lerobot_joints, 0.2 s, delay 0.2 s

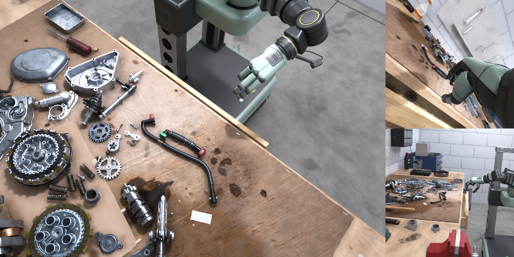R joints 36 103 29 31 -59 -80 50, 360 -441 901, -34 -38 -86, 0 -92 40, 44, tips 15 18 124, 24 76 125, 7 76 125, -10 40 66. Torso joints 423. Camera 541 -900 1535, -29 37 -88, 75 66 3
{"j1.pos": 35.7, "j2.pos": 103.0, "j3.pos": 29.4, "j4.pos": 31.3, "j5.pos": -59.5, "j6.pos": -80.2, "j7.pos": 49.6, "grip.pos": 45, "thumb_x.pos": 14.6, "thumb_y.pos": 17.6, "thumb_z.pos": 124.4, "index_x.pos": 24.0, "index_y.pos": 76.1, "index_z.pos": 125.2, "middle_x.pos": 6.7, "middle_y.pos": 76.2, "middle_z.pos": 125.3, "ring_x.pos": -9.8, "ring_y.pos": 40.3, "ring_z.pos": 65.8, "t1.pos": 423.0}

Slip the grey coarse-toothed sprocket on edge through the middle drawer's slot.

{"j1.pos": 35.5, "j2.pos": 106.4, "j3.pos": 33.0, "j4.pos": 34.8, "j5.pos": -57.5, "j6.pos": -83.2, "j7.pos": 45.8, "grip.pos": 46, "thumb_x.pos": 14.7, "thumb_y.pos": 17.0, "thumb_z.pos": 124.5, "index_x.pos": 23.9, "index_y.pos": 76.4, "index_z.pos": 125.2, "middle_x.pos": 6.6, "middle_y.pos": 76.6, "middle_z.pos": 125.2, "ring_x.pos": -9.8, "ring_y.pos": 40.7, "ring_z.pos": 65.3, "t1.pos": 422.9}
